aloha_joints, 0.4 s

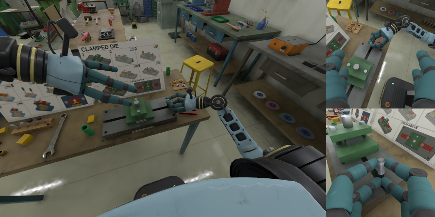R joints -9 31 6 123 -96 59 -139, 465 -161 79, 52 78 -33, 83 -55 1, 6, tips 19 -10 131, 19 12 131, -19 6 130, -19 -5 130. L joints 69 45 -35 128 -81 77 -78, 380 26 313, 19 -77 -60, -94 -33 12, 112, tips 19 66 131, 19 -66 131, -19 -66 131, -19 66 131. Torso joints 630. Base. Camera 124 -22 503, 59 -18 -79, -28 -96 0
[1.196, 0.779, -0.609, 2.230, -1.409, 1.351, -1.356, 1.00, 0.019, 0.066, 0.131, 0.019, -0.066, 0.131, -0.019, -0.066, 0.131, -0.019, 0.066, 0.131, -0.163, 0.545, 0.107, 2.140, -1.681, 1.031, -2.427, 0.05, 0.019, -0.010, 0.131, 0.019, 0.012, 0.131, -0.019, 0.006, 0.130, -0.019, -0.005, 0.130, 0.630, 0.000, 0.000, 0.000]

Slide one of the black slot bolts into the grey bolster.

[1.194, 0.779, -0.609, 2.230, -1.409, 1.350, -1.358, 1.00, 0.019, 0.066, 0.131, 0.019, -0.066, 0.131, -0.019, -0.066, 0.131, -0.019, 0.066, 0.131, -0.104, 0.469, -0.072, 2.194, -1.903, 0.974, -2.288, 0.00, 0.019, 0.000, 0.126, 0.019, -0.006, 0.123, -0.019, -0.008, 0.123, -0.019, 0.011, 0.122, 0.630, 0.000, 0.000, 0.000]
